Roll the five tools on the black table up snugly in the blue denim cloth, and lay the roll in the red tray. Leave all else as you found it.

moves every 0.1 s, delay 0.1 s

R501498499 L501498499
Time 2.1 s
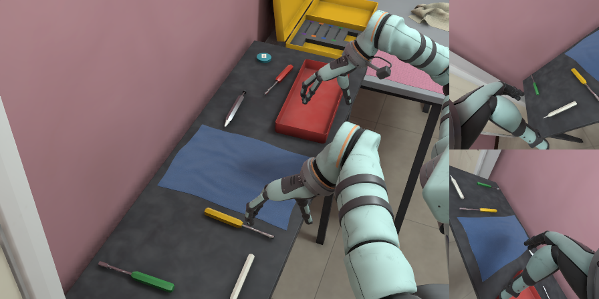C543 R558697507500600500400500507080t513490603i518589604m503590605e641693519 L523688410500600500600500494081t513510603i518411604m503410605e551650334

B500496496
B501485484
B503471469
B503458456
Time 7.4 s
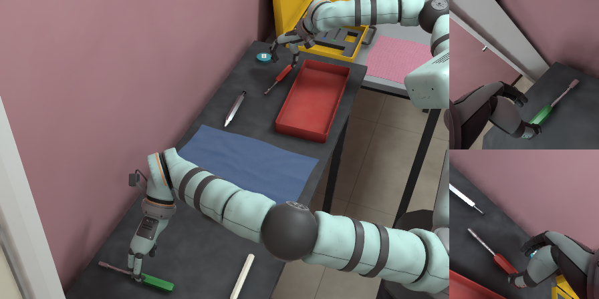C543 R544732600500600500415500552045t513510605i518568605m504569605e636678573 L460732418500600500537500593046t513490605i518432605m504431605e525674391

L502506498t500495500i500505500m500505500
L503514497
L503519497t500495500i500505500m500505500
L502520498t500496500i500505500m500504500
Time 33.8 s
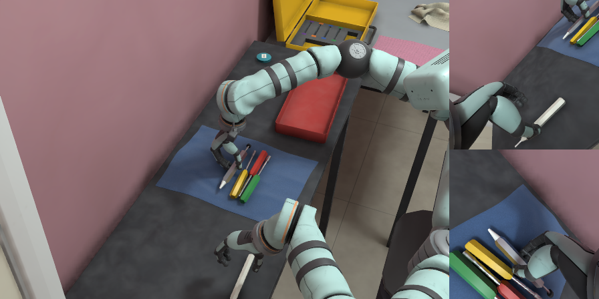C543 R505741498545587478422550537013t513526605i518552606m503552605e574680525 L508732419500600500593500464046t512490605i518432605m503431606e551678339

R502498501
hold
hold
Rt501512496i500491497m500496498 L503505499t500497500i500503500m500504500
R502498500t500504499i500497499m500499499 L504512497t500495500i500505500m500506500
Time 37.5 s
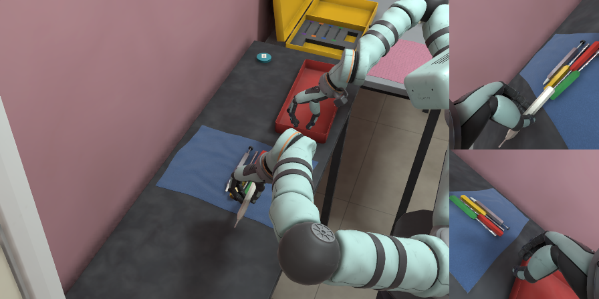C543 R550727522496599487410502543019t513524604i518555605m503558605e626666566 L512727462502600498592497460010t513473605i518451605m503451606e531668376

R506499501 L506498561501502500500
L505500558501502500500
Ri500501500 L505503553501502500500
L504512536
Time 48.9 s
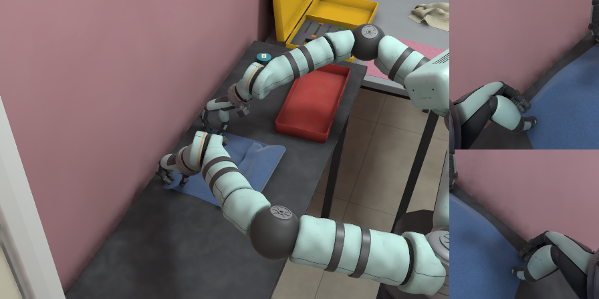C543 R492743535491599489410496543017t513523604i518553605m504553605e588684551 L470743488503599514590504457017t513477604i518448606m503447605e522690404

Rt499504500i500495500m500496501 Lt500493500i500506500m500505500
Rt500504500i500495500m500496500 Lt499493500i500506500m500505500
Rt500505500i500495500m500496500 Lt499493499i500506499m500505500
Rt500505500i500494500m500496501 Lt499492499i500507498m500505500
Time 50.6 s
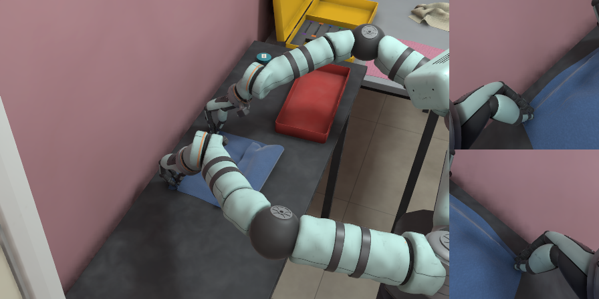C543 R493743535491599489410497543000t512533605i518540605m502539604e588684551 L470743487503599514590504457000t513466605i519459605m503459604e522690404

R516472492t504530485 L517472491
R522465488 L521464487
R529462483e517475504 L528462483e506474480
R535464481e521473504 L535464481
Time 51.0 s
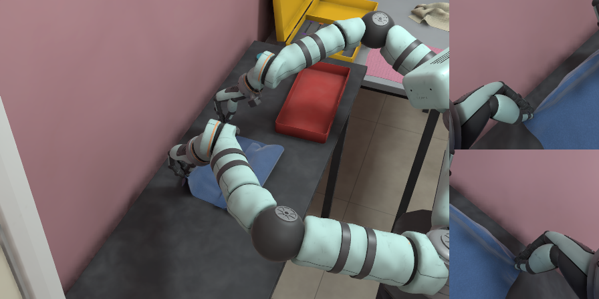C543 R500731531490599489410496543000t512533605i518540605m502539605e593677554 L478731484502599514590504457000t513465605i519459605m503459605e523683397

R540472479 L540472479
R543481478499500498500 L543480478499500498500
R542492479498500496500 L542492478498500496500
R539501480498500495500 L539501479498500495500
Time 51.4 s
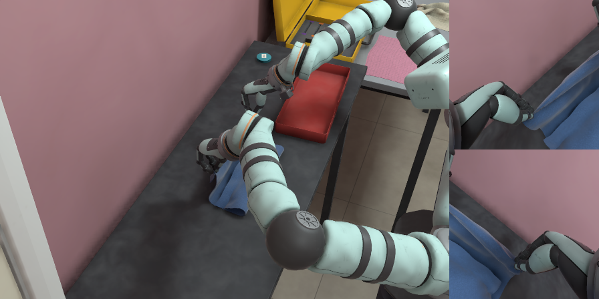C543 R518720522491599488410497543000t512534605i518540605m502539605e605666556 L495720475503599514590503457000t513465605i519459605m503459605e527672385

R534512482498500495500 L534512482497500495500
R528521485498500495500 L528520485497500495500
R521525489497500494500 L520524489497500494500
R515525492497500494500 L515525492497500494500
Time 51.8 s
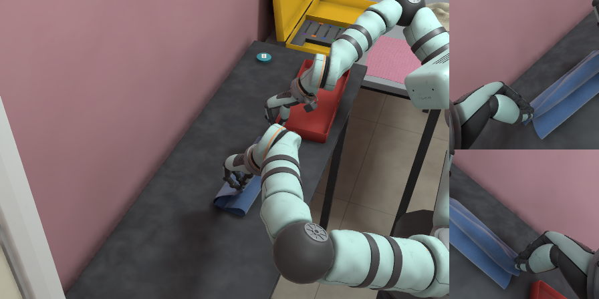C543 R532727515497599485410504544000t512534605i518540605m502539605e609665559 L509727468510599511590496457000t513465605i519459605m503459605e529671378

R512521494498500495500 L512521493498500496500
R511517494 L511517494499500498500
R511514494e496504500 L511514494
R511511495e497502499 L511511495
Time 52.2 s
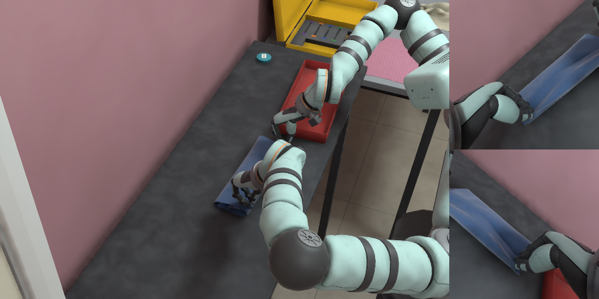C543 R537737512503598483411510543000t512534605i518540605m502539605e608667559 L514736465515599509590490457000t513465604i519459605m503459605e528674377

R507506497 L507506497
hold
R501499500
hold
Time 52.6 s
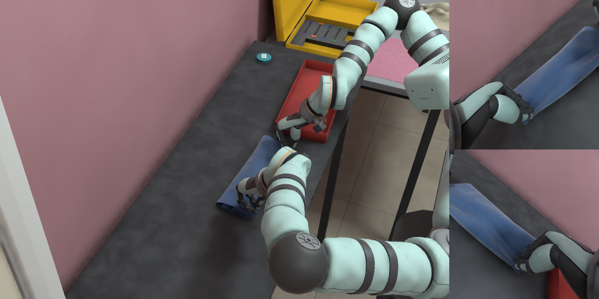C543 R539739511503599483410510543000t512534605i518540605m502539605e608668559 L516739464515599509590490457000t513465605i519459605m503459605e527675377

hold
hold
hold
R502499501 L502499500
hold
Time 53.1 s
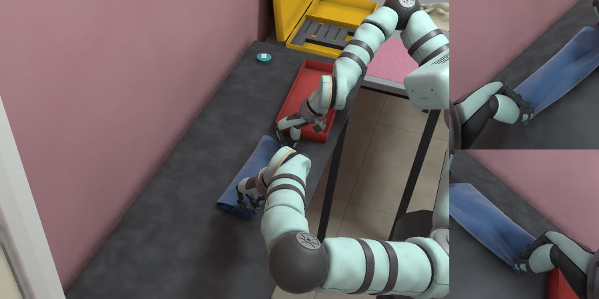C543 R539739511503598483410510543000t512534605i518540605m502539605e608668559 L516739464515598509590490457000t513465605i519459605m503459605e527675377

hold
hold
R503499498t503526487i497484491m502494496 L502499499t503476488i497515492m501506496
R504499498t502512495i499498499m501502499 L504499498t501490495i498503498m501497499
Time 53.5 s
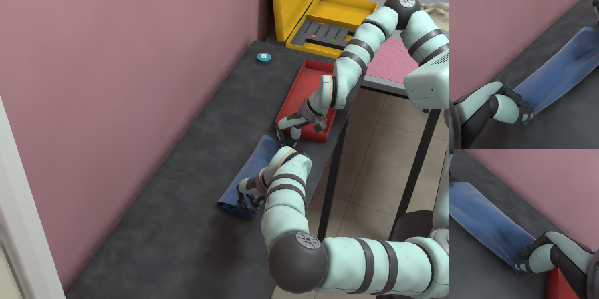C543 R539739511503598483411510543000t512534605i518540605m502539605e608668560 L517739464515598509590490457000t513465604i519459605m503459605e527675377

R505499498t501494499i500511501m500512501 L505500497t500507499i499489500m500488500
R506500497t500488500i500515501m500516501 L506500497t500514500i500485501m501487500
R510500495t500486500i499515499m501515500 L510500495t501516501i500484500m501488501
R514500493t500491500i500509499m501508500 L514500493t500509501i500492500m501494501
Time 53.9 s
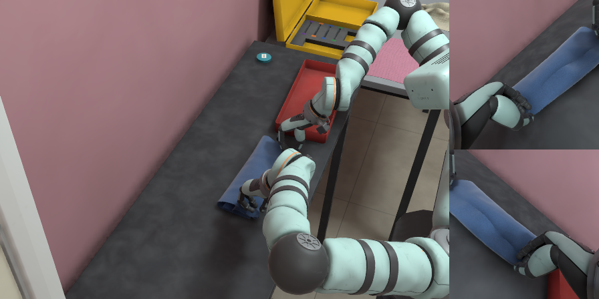C543 R541740510503598483411510543012t513527604i518552606m502552605e608668560 L519740463515598509590490457013t512473604i518448606m503447604e528675377

R516500492t500497500i500503500m501502500 L516499492
R515497493 L515497492
R509486496501500502500i500499500 L509486496501500502500i500501500
R501475500502500504500 L500475500502500504500
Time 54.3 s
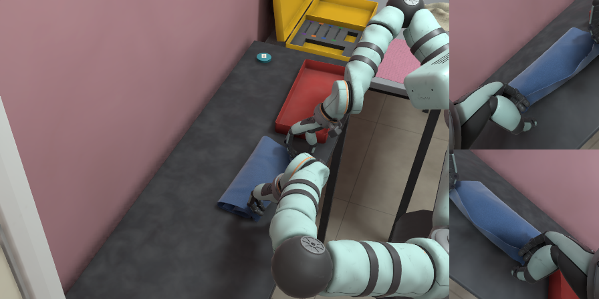C543 R547739507502599483410509543023t513522605i518557606m503557605e610666560 L525739460514599509590491457023t512479605i518443605m504443605e529674374

R488474506503500505500 L488473506502500505500
R476477511503500506500 L477478512503500506500
R473482513503500506500 L473483514503500506500e499497507
R476487513503500505500 L476487512502500505500
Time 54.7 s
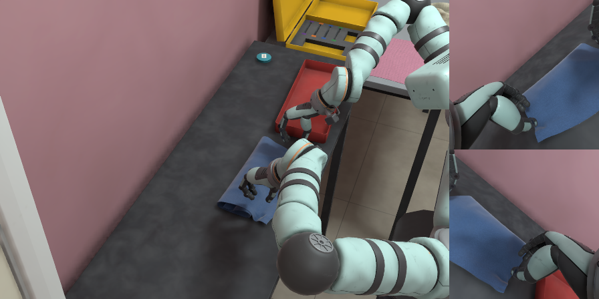C543 R540729511494599487410500544022t513522605i518557605m504557605e612663559 L518729464506599513590500457023t512479605i518444605m504443605e530671374

R486492507 L486491507
hold
hold
hold
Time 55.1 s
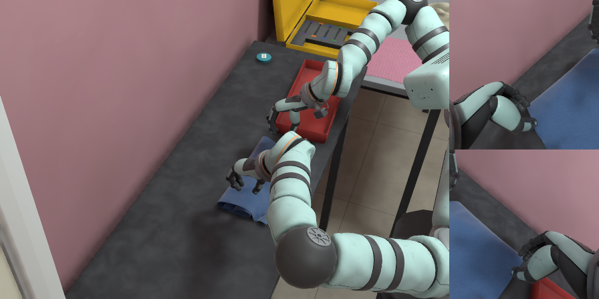C543 R535727513491599489410497544022t513522605i518557605m504557605e611664559 L512726466503599514590503457023t512479605i518444605m504443605e530670376

hold
R500499499 L501499499 B500499500
R500499497 L500499497 B501498500
R501498496 L500498495 B501496500
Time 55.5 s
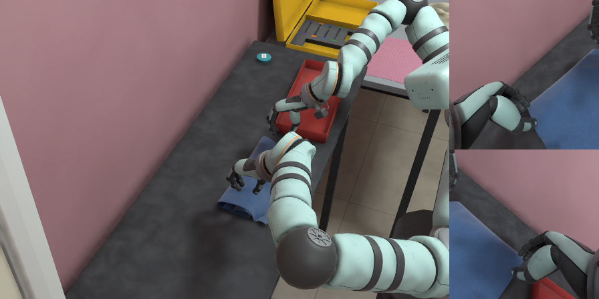C543 R534727513491599489410497544022t513522605i518557605m504557605e611664559 L512727466503599514590503457023t512479605i518444605m504443605e530670376

R500498494 L500498494 B501494500
R500499493 L500498493 B502493500
R500499492 L500499492 B502492500
R499499490 L499499490 B502490500
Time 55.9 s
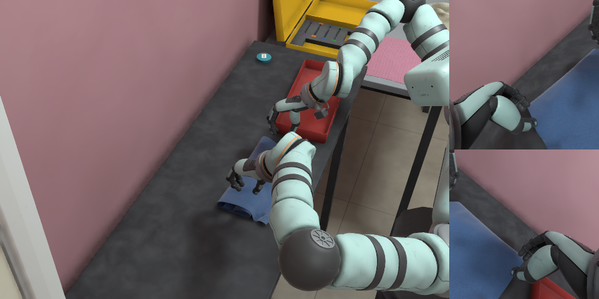C543 R535727513491599489410496544022t513522605i518557605m504557605e610663560 L512726466503599514590504457023t512479605i518444605m504443605e531670375

R499498489 L499498488 B502489500
R499498488 L499498488 B503488500
R499498487 L499499487 B503487500
R498499486 L498499487 B503486500
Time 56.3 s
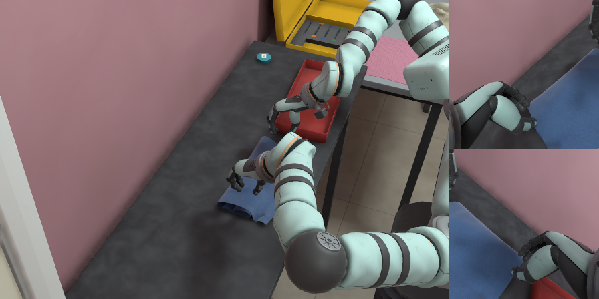C543 R535726513491599489410496544022t513522605i518557605m504557605e607662562 L512726466503599514590504457023t512479605i518444605m504443605e533671375

R498499485 L498498486 B504486500
R499498484e489496488 L499498485 B504485500
R498499484e489496488 L498499484 B504484500
R498499485e489498489 L498498484 B504484500
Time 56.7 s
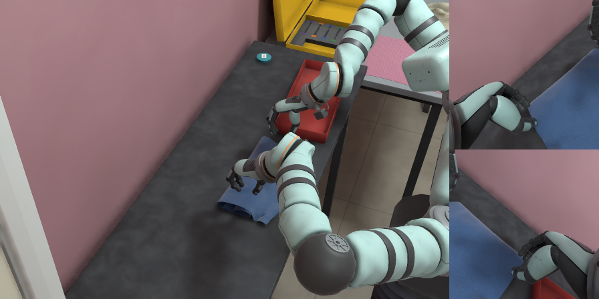C543 R534727513491599489410497544022t513522605i518557605m504557605e604660563 L512727466503599514590503457023t512479605i518444605m504443605e537673375

R498498485e489498489 L499498484 B504485500
R499499484e489499489 L498499484 B503485500
R498498484e490499489 L497498484 B503485500
R498498485e490500489 L499498485 B504485500
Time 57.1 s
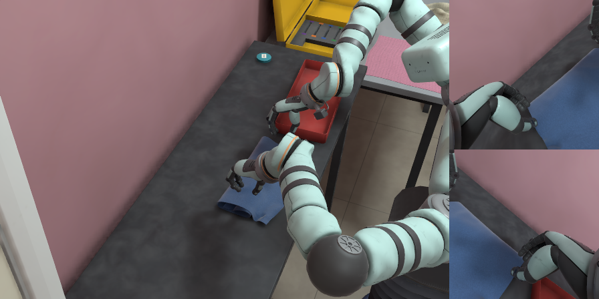C543 R534727513491599489410497544022t513522605i518557605m504557605e601658565 L512727465503599514590504457023t512479605i518444605m504443605e542674375

R499498486e491500489 L499498487 B504485500
R498499487e492499490 L498499488 B503486500
R499499488 L499499488 B503488500
R500498488 L500497487 B503489500
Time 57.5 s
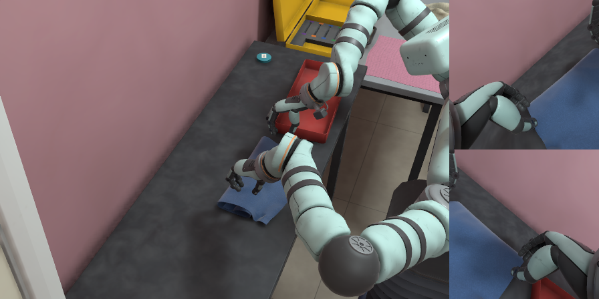C543 R534727513491599489410497544022t513522605i518557605m504557605e598658566 L512727466503599514590503457023t512479605i518444605m504443605e547676376

R499499489 L499498489 B502490500
R499498491 L499499491 B502491500
R500498493 L500499493 B502492500
R500498494 L500498495 B501493500
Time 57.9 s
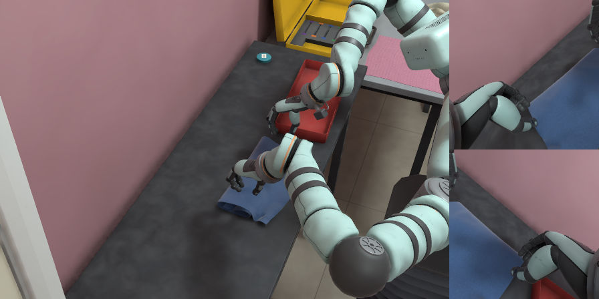C543 R534727513491599489410497544022t513522605i518557605m504557605e597657567 L512727465503599514590504457023t512479605i518444605m504443605e551676377

R500499495 L500498496 B501495500
R501498497 L501498496 B501497500
hold
hold
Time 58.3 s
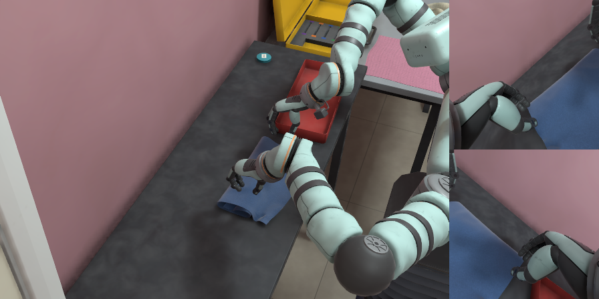C543 R534727513491599489410497544022t513522605i518557605m504557605e596657567 L512727466503599514590503457023t512479605i518444605m504443605e553677377

hold
R502499500
hold
L501498501
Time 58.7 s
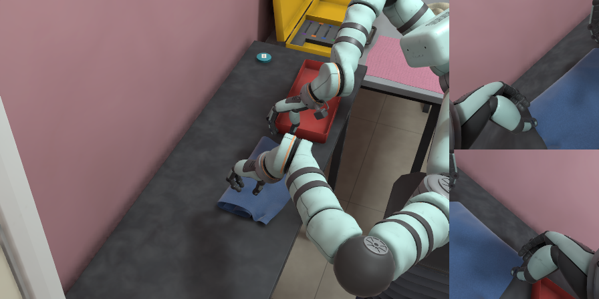C543 R534727513491599489410497544022t513522605i518557605m504557605e596657567 L512727466503599514590503457023t512479605i518444605m504443605e553677377

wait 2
R500500501t500499500i500501500m500501500 L500499501i500499500
R495506503500501500500t500494500i500506500m500506500 L494505505500501500500t500506500i500493500m500494500
R490513505500502500500t500488500i500512500m500512500 L488512508500502500500t500511500i500488500m500488500
R491517505t500484500i500516500m500516500 L489517507500502500500t500516500i500484500m500484500
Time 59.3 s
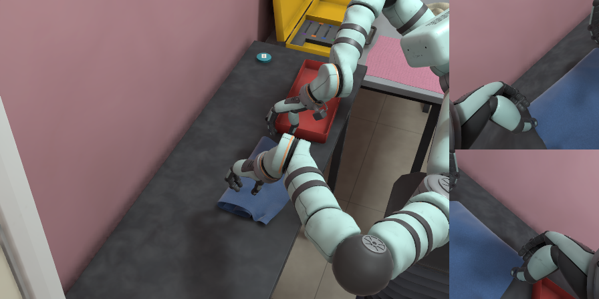C543 R533728513491599489410497544025t513520605i518558605m503558605e595658567 L511728466503599514590503457026t512480605i518442605m504441605e552677379

R496518503t500482500i500517500m500517500 L494518505t500518500i500483500m500483500
R500517501t500483500i500517500m500517500 L498517502t501517500i500483500m500483500
R502516500t500484499i500515499m500516500 L501516500t501516499i500485499m500484500
R502516500 L502516500
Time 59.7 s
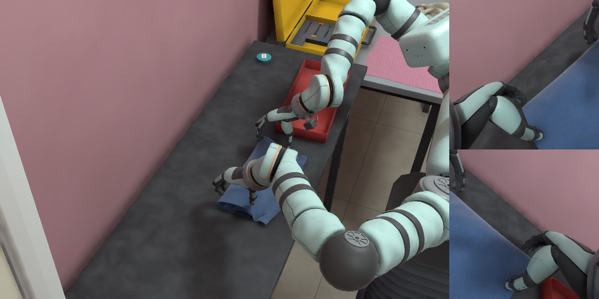C543 R530736515491599490411497545067t512500605i518580606m503579606e591663567 L507736468504599514589503455067t512500605i518420606m504421606e548679381

R501514500i500504499 L501515501t500506499i500496499
R501508501 L501509501
R501502501
hold
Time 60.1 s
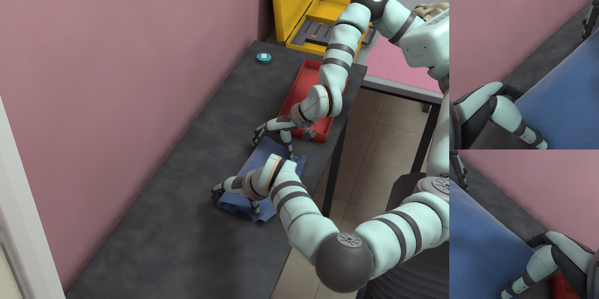C543 R530743514491599490411497545080t512490603i518589604m503589605e589666567 L507743469504599514589503455081t513511603i518411604m504411606e547681382

R502498500
hold
hold
hold
L501498501
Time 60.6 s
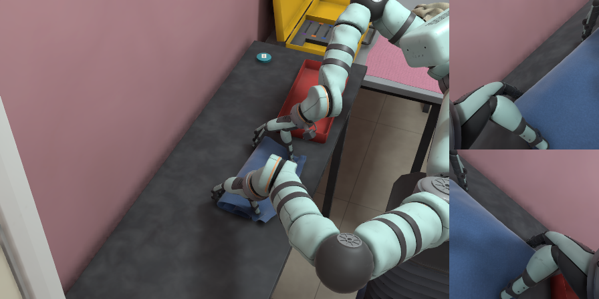C543 R530743514491599489411497545080t512490603i518589604m503589605e589666567 L507743469504599514589503455081t513511603i518411604m504410606e547681382

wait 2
Rt500507501i500497501m500498500 Lt500495502i500503501m500503500
Rt500509501i500495501m500495500 Lt500493501i500505501m500505499
Lm500504500
Rt500506500i500495500m500496500 Lt500495500i500506500m500505500
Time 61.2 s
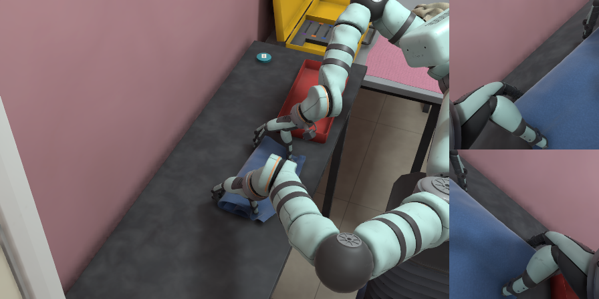C543 R530743514491599489411497545076t513497604i518585605m503586605e589666567 L507743469504599514589503455078t513505605i518415605m504414605e547681382

Rt500505500i500495500m500495500 Lt500495500i500505500m500505500
Rt500506500i500495500 Lt500494500i500505500m500505500
Rt500506500i500495500m500495500 Lt500495500i500505500m500505500
Rt500507500i500495500m500495500 Lt500494500i500505500m500505500
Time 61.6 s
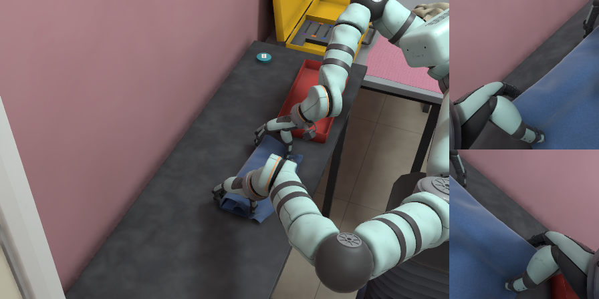C543 R530743514491599489411497545064t513503604i518579605m503581605e589666567 L507743469504599514589503455066t513499604i518421605m504420605e547681382

Rt500506500i500495500m500495500 Lt500494500i500505500m500505500
Rt500505500i500495500m500495500 Lt500494500i500505500m500505500
Rt500504500i500495500m500495500 Lt500495500i500505500m500505500
Rt500504500i500495500m500495500 Lt500495500i500505500m500505500
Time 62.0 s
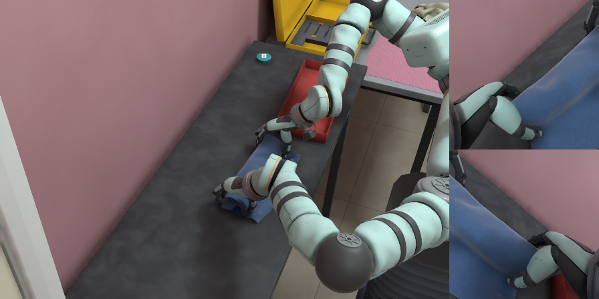C543 R530743514491599489411497545052t513509604i518573605m504575605e589666567 L507743469504599514589503455054t513493604i518427605m504426605e547681382

Rt500504500i500495500m500495500 Lt499495500i500505500m500505500
Ri500495500m500495500 Lt499495500i500505500m500505500
Rt500504500i500495500m500495500 Lt500496500i500505500m500505500
Ri500495500m500495500 Lt500496500i500505500m500505500
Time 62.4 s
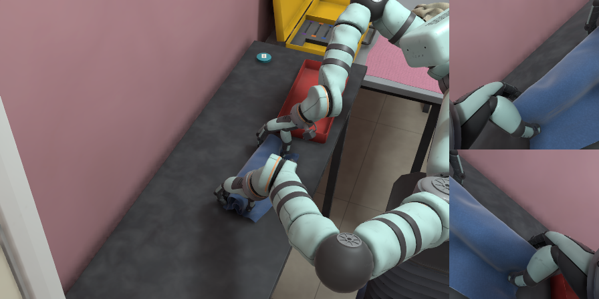C543 R530743514491599489411497545043t513513604i518568605m504569605e589666567 L507743469504599514589503455044t513489604i518433605m504432605e547681382

Rt500504500i500495500m500495500 Lt500496500i500505500m500505500
Ri500495500m500495500 Lt500496500i500505500m500505500
Rt499504500i500495500m500495500 Lt500496500i500505500m500505500
Rt499504500i500495500m500495500 Lt500496500i500505500m500505500
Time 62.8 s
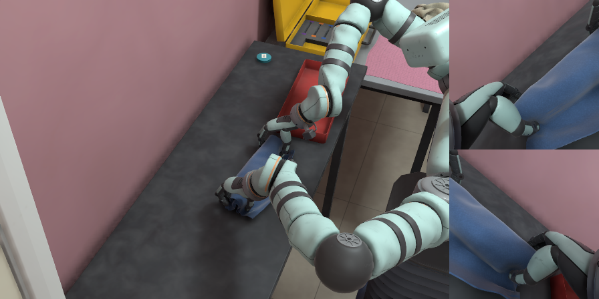C543 R530743514491599490411497545034t513516605i518563605m504563606e589666567 L507743469504599514589503455034t513485605i518439605m504438605e547681382

Rt500504500i500494500m500494500 Lt500496500i500505500m500505500
Rt500505500i500494500m500494500 Lt500495500i500506500m500505500
Rt500505500i500493500m500494500 Lt500495500i500506500m499505500
Rt500505500i500493500m500494500 Lt500495500i500507500m499505500
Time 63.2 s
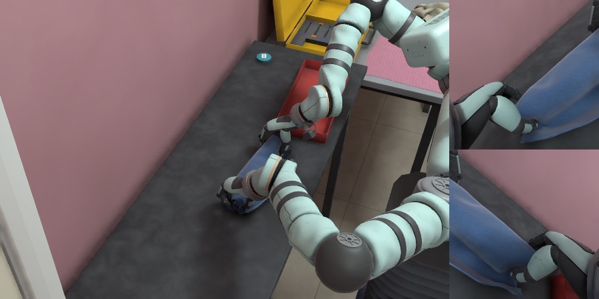C543 R530743514491599489411497545025t513519605i518558606m504556606e589666567 L507743469503599514589503455025t513481605i518443606m504444605e547681382

Rt500506500i500493500m500494500 Lt500494500i500507500m500505500
Rt500506499i500492499m500494499 Lt500494500i500508499m500505500
Rt500507499i500491499m500494499 Lt500494500i500509499m500505500
Rt500507499i500492499m500494499 Lt500493500i500509499m500506500
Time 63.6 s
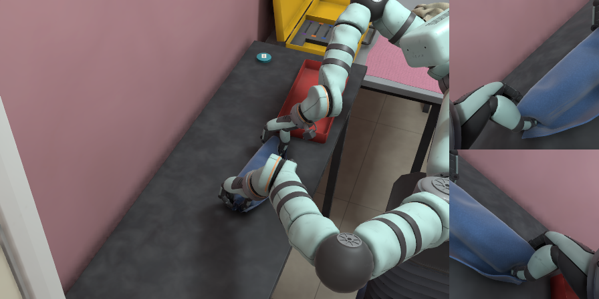C543 R530743514491599489411497545015t513523605i518551606m504549606e589666567 L507743469503599514589503455015t513477605i518449606m503450606e547681382

Ri500492499m500495500 Lt500492499i500509499m500506500
Rt500503500i500492499m500495500 Lt500491499m500506499
Rt500501499i500492498m500495500 Li499504498m500506499
Ri499491497m500494499 Lt500497499m500506500
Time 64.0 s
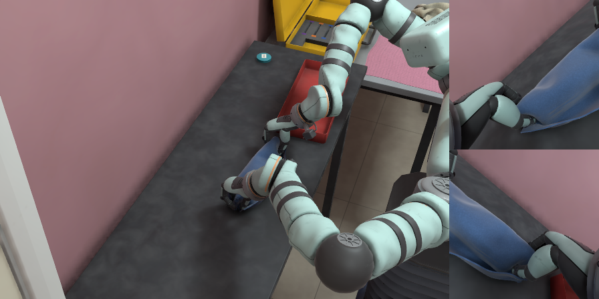C543 R530743515491599490411497545008t513524605i519546607m504544606e589666567 L507743469503599514589503455005t513473606i518454607m503457605e547681382

Rt500509498i499494498m500498499 Lt501488497i499510497m500502499
Rt502523493i498488494m500496496 Lt502475490i498518492m501506496
Rt504534486i497481490m501492494 Lt504464483i497525487m501509494
Rt504535483i497478488m501490494 Lt505463481i496526486m501509494
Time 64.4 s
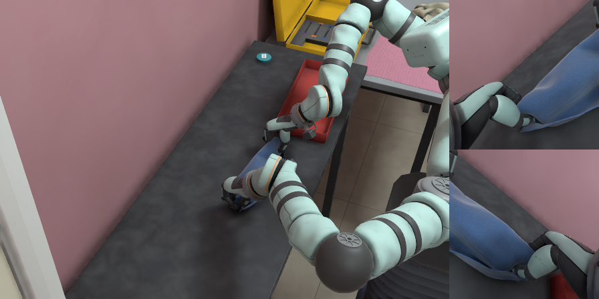C543 R530743514491599489411497545003t513526605i518542605m503541605e589666567 L507743469503599514589503455000t512471605i519456606m504461604e547681382

hold
Rt504534483
Ri497478488m502490495
Rt504535482
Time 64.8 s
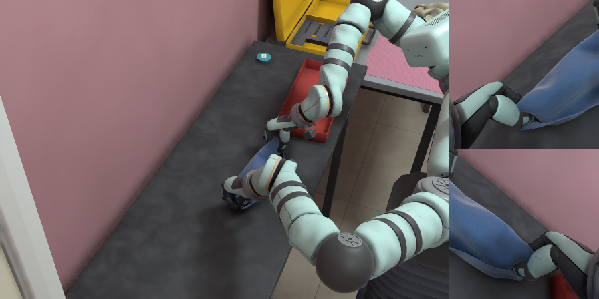C543 R530743515491599489411497545001t513527605i518541605m502541604e589666567 L507743469503599514589503455000t513470605i519455606m504461604e547681382

Ri497477487m502489494
hold
hold
Rt504536482m502489494
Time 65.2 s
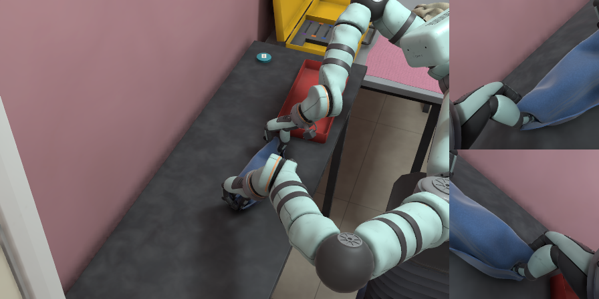C543 R530743515491599489411497545001t513527605i518541605m502540605e589666567 L507743469503599514589503455000t513470605i519455606m504461604e547681382

hold
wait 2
R501498500i497477487 L501498501
R500492499 L502492502
R499485498 L503485503
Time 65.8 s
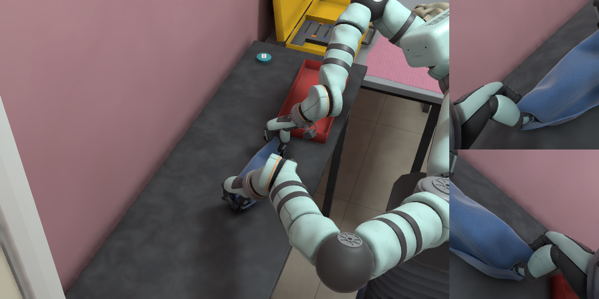C543 R530742514491599489411497545001t513527605i518541605m503540605e589666567 L507742469504599514589503455000t513470605i519455606m504461604e547681382

R500478497 L503478503
R501474498 L503474503
R501473499 L503472503
R501475500 L502474502
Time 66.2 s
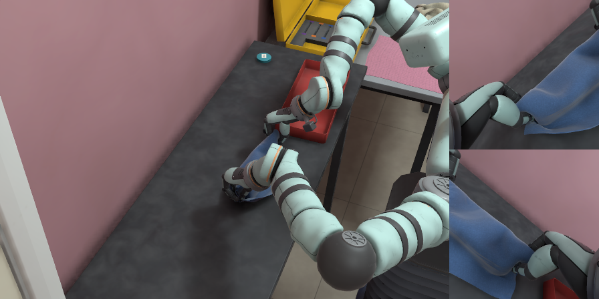C543 R530735514491599489411497545001t513527605i518540605m503540605e591662566 L507735469503599514589503455000t512470605i519456606m504461604e548679382

R501483500 L502483501
L502493501500501500500
hold
hold
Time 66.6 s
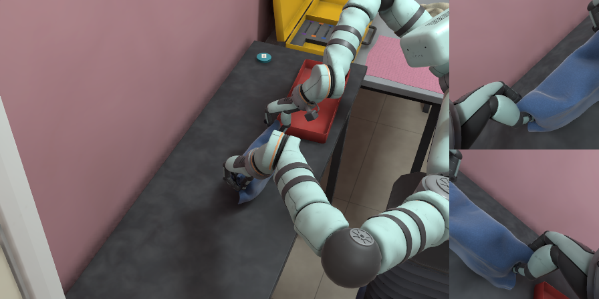C543 R530728513491599490411497545001t513527605i518540605m503540605e594659566 L507728470504599514589503454000t512470605i519456606m504461604e549677382

hold
hold
hold
R506487510 L506487510
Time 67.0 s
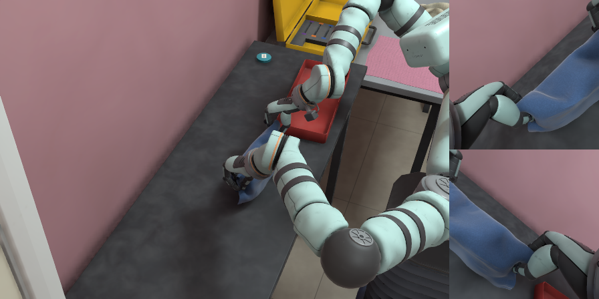C543 R530728513491599490411497545001t513527605i518540605m503540605e594659566 L507728470504599514589503454000t512470605i519456606m504461604e549677382

R510476522 L511476521e492487517
R515476533 L517475532500499501500
R518481541499499500500 L521480540
R520489546500498500500 L523489545500498500500
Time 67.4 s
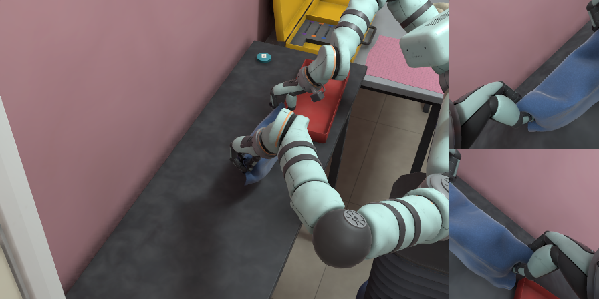C543 R534720524491599489411496545001t513527605i518540605m503540605e601656574 L512720480503599514589504455000t512470605i519456606m504461604e546673388

R521496549500498500500 L524496548
R522499551500498500500 L525498549500498500500
R522499551500498500500 L526498549501497500500
R522499551501498499500e543515527 L526498548501498500500
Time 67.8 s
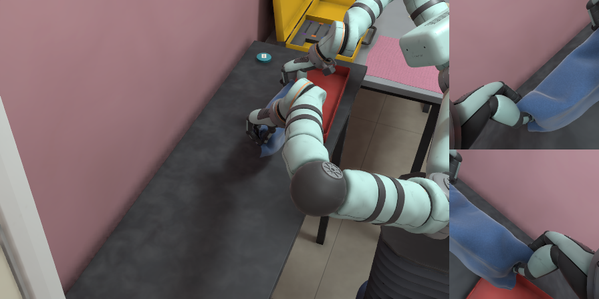C543 R541719543490599488409496542001t513527605i518540605m503540605e618661592 L521719499503599513590503458000t512470605i519456606m504461604e538667408

R523499550501498499500e545514522 L526498548501498500500
R522499550500498500500 L525498548501498500500
R522499550500498500500 L525499548501498500500e509492556
R522499550500498499500 L525499547501498500500
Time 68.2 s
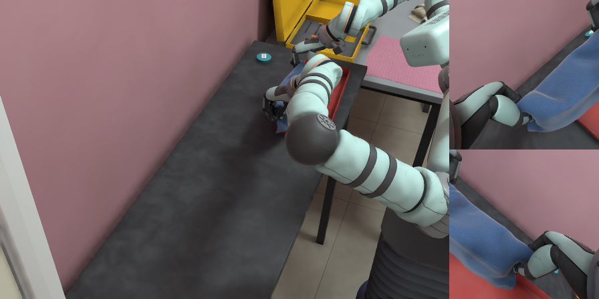C543 R551719568491599488408496539001t513527605i518540605m503540605e639668603 L533719524502599514592503461000t512470605i519456606m504461604e538662433

R522499549501497499500 L525499546501498500500
R520500547501497500500 L523500545501498500500
R518502542 L521502540501498501500
R513510528500499500500 L514509525
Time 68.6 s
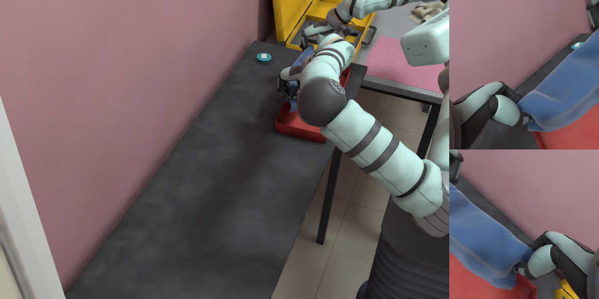C543 R560719590491599488406496535001t513527605i518540605m503540605e657675606 L543720545502599513593503465000t512470605i519456606m504461604e545660456

R507515512 L506514511
R502510503 L502510502
hold
hold
